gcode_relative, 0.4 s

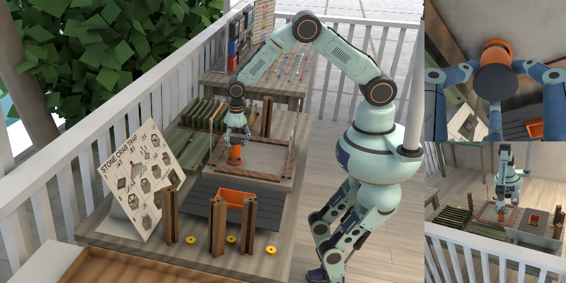R 513 -68 131, -2 0 -100, -34 94 0, 50, tips 0 -32 146, 29 17 146, -29 17 146. Base. Camera 692 1460 951, -5 -88 -47, -100 4 3

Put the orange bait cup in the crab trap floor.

G91 G1 X-0.5 Y-0.3 Z-1.4 A0.0 B0.0 C0.0 S35.6
